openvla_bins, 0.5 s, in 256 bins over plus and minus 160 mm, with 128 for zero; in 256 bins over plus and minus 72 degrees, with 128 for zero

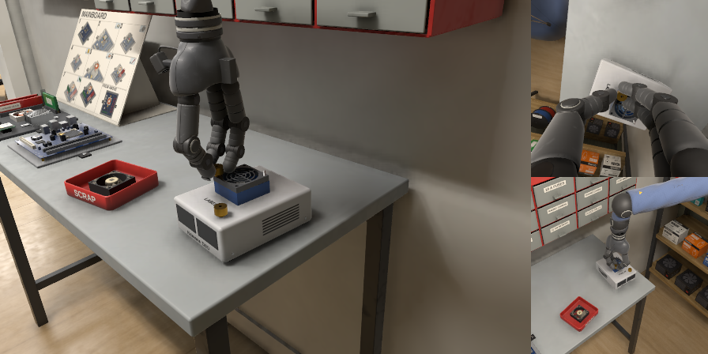R -77 -23 672, 5 90 44, 52 -40 76, 4, tips 0 -15 177, 15 7 177, -15 16 180. Base. Camera 1140, -5 -90 -43

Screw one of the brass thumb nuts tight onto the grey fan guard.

128 127 128 130 158 143 0 128 131 126 129 127 127 128 131 129 128 128 128
